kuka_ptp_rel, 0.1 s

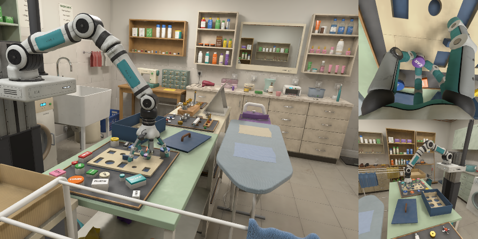R joints -7 59 83 -1 38 -126, 658 69 41, -1 -1 -100, -69 72 0, 26, tips 0 -21 146, 89 -29 145, 12 17 146, -12 17 146, -89 -29 145. Torso joints 835. Base. Camera 1086 -906 519, -27 92 -27, 95 30 7

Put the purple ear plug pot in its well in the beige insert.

PTP_REL {A1 -0.01, A2 0.09, A3 -0.15, A4 -0.03, A5 0.15, A6 0.04}
GRIP(10.4)
SET_ring({ring_x -0.9, ring_y 1.2, ring_z 0.3})
